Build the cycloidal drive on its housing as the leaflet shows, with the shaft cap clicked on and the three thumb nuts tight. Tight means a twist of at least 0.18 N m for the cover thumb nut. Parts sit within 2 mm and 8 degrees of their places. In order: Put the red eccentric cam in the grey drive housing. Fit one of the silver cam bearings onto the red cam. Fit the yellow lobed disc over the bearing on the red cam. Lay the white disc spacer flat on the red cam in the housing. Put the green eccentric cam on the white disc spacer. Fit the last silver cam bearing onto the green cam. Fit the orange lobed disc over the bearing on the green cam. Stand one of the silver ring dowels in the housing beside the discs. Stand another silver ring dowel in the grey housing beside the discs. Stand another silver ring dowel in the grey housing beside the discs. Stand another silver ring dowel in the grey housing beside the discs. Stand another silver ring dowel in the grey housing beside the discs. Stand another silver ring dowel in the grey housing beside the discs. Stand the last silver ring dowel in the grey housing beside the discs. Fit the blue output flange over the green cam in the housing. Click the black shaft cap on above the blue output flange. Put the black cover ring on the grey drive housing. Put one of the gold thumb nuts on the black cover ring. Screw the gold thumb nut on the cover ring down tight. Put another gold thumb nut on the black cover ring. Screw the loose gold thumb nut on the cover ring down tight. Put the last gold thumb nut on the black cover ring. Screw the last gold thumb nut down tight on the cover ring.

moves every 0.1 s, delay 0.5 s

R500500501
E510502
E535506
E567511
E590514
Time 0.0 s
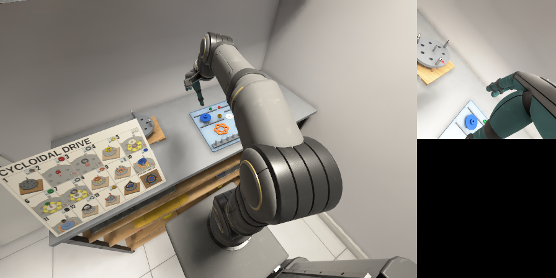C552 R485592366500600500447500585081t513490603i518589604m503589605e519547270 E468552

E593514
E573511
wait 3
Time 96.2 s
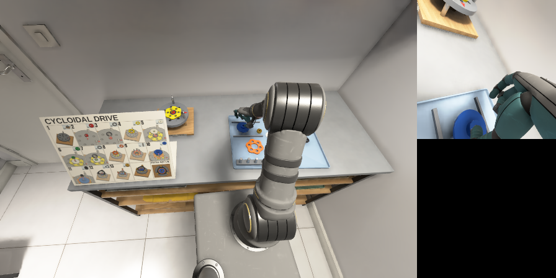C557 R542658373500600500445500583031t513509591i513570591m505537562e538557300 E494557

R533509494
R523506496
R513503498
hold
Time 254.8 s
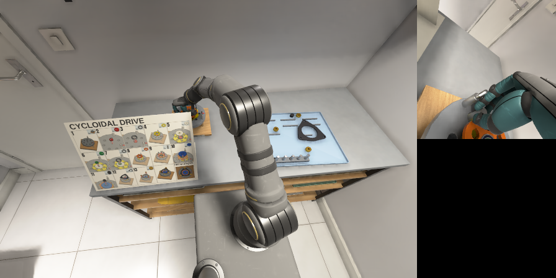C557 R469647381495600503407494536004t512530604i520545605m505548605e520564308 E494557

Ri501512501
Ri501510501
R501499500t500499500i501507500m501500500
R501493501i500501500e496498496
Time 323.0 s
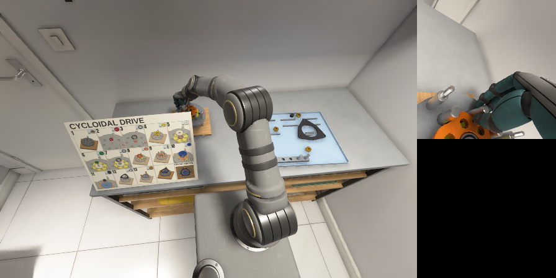C557 R469648392497600505423494564003t513531604i521547605m505545606e523567313 E494557

hold
hold
hold
hold
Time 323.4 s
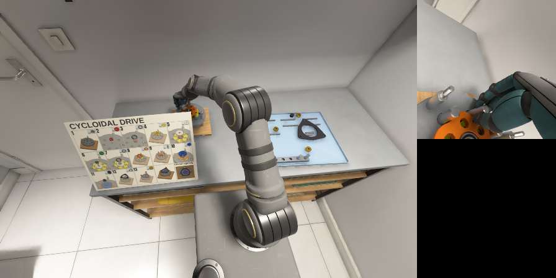C557 R469648392498600504423496564003t513531604i521547605m506545606e522568313 E494557

hold
hold
hold
hold
hold
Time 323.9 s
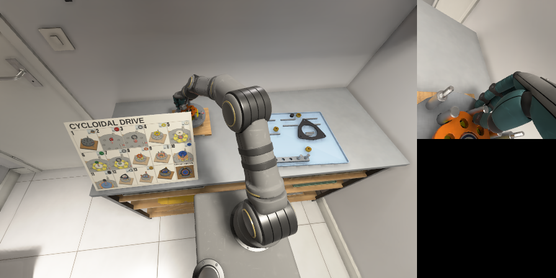C557 R469648392498600504423496564003t513531604i521547605m506545606e522568312 E494557

hold
hold
hold
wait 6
Ri497491497m500497499
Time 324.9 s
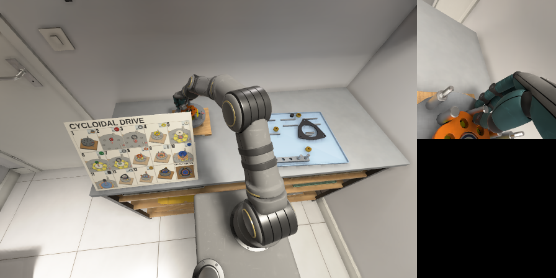C557 R469648392498600504423496564003t513531604i521547605m506545606e522568312 E494557

hold
hold
hold
hold
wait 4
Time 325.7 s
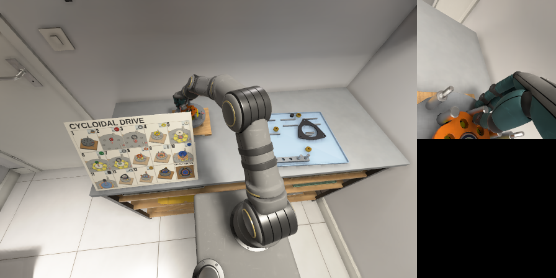C557 R469648392498600505423496564003t513530605i520547606m506545606e522568312 E494557

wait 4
R500499499t500505498i499496498m500498499
R499498499t500499500i500499500m500499500
R498497498i500501500m500501500
R498496497t500499500i500502500m500502500
Rt500498500i499502500m500503500
Rt500498500i500503500m500504500
Rt500494499i500505499m500508499
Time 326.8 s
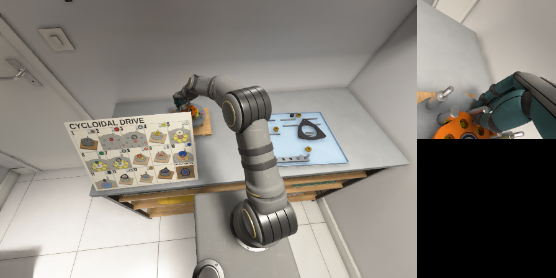C557 R469648392498600505423496564004t513530605i520547606m506545606e522567312 E494557

Rt500496500i500504499
Rm500504499
Rt501500500
Rt501502500
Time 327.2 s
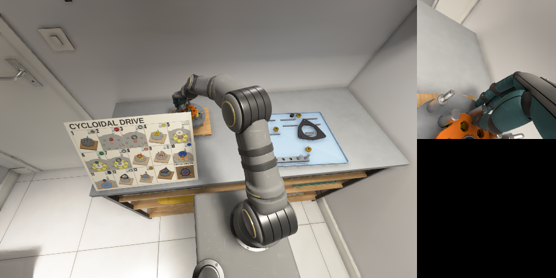C557 R468647391498600505423496564008t512528605i521550606m506547606e522567312 E494557

R501499500i500499500
R501495500t500501500
R501488500
R507481502
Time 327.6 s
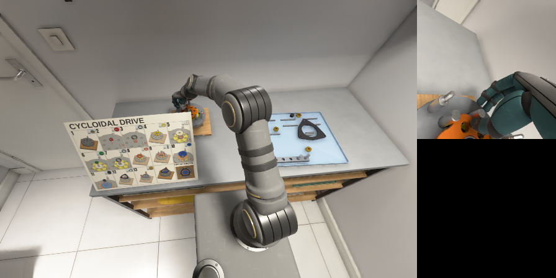C557 R468647391498600505423496564018t513524604i520554605m506554605e522567311 E494557

R520477505
R537479510
R554486514
R564494513500501500500
R570499509500503500500
R572503499499505500500
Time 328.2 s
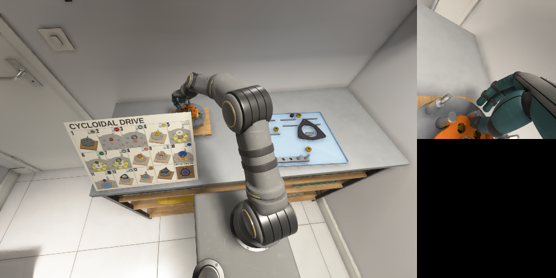C557 R468644391498600505423496564016t513525604i520553605m506554605e522566310 E494557

R572504490499507500500
R570506480499510500500
R567507472499512500500
R564508466499513500500
